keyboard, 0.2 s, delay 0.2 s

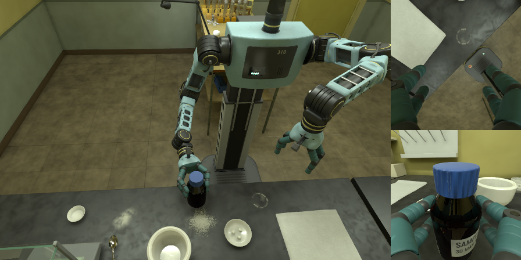R 20 731 425, 27 9 -96, -96 0 -28, 54, tips 20 -35 130, 19 35 131, -19 39 131, -19 -38 131. L 327 579 454, 0 100 0, -72 0 70, 89, tips 19 52 131, 19 -52 131, -19 -52 131, -19 52 131. Camera 826, 2 72 70, 100 -2 0

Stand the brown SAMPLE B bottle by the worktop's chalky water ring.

R> d46 w3 q5 x15 L> d1 f5 e6 x21 thumb 0 2 -1 index 0 -3 -1 middle 0 -3 -1 ring 0 3 -1
